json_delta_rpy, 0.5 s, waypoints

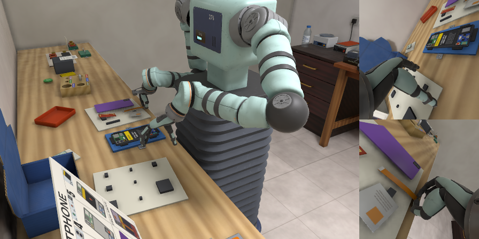R 249 -229 7, -1 0 -100, -6 -100 0, 3, tips 15 27 90, 16 47 92, 6 37 54. L 340 161 74, 0 0 -100, -88 48 0, 81, tips 13 10 103, 17 -87 105, 3 -89 105. Base. Camera 625 878 585, -39 -78 -49, -89 45 -1

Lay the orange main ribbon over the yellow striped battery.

{"right": {"position": {"x": 0.3, "y": 0.2, "z": 18.7}, "grip": 0.00, "thumb": {"thumb_x": 0.2, "thumb_y": 3.8, "thumb_z": -1.6}, "index": {"index_x": 0.5, "index_y": -4.0, "index_z": -2.0}, "middle": {"middle_x": 0.0, "middle_y": 0.1, "middle_z": -0.3}}, "left": {"position": {"x": 0.0, "y": 0.2, "z": 0.0}, "thumb": {"thumb_x": 0.0, "thumb_y": 0.1, "thumb_z": 0.3}, "index": {"index_x": 0.2, "index_y": -2.1, "index_z": -1.0}, "middle": {"middle_x": 0.0, "middle_y": 0.0, "middle_z": -0.1}}}
